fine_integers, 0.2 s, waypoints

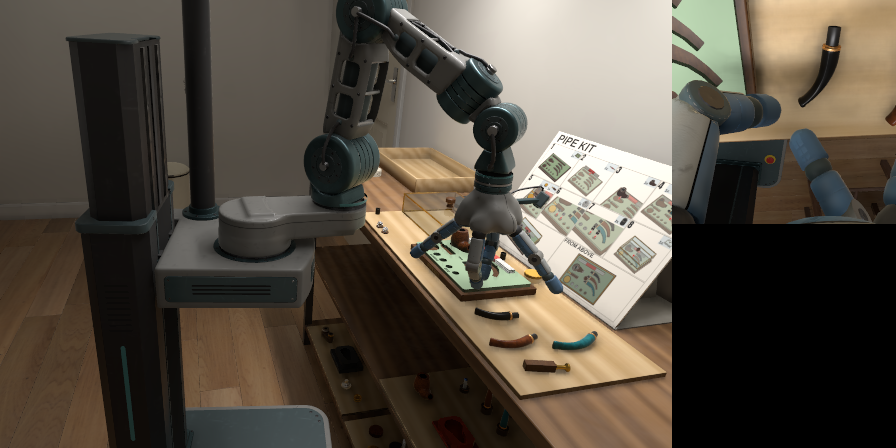R 457 -146 76, 5 -1 -100, -61 -79 -2, 17, tips 0 -17 156, 122 0 140, 0 20 156, -123 0 139. Base. Camera 99 -904 474, 12 92 -37, 99 -10 6
45735,-14550,7648,-29697,10090,-759,1702,0,-1652,15634,12237,0,13951,0,1950,15605,-12268,0,13933,0,0,0

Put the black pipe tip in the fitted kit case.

45332,-15179,6944,-29645,10488,-586,1720,0,-1768,15748,12403,0,13760,0,1789,15752,-12462,0,13786,4,0,-1
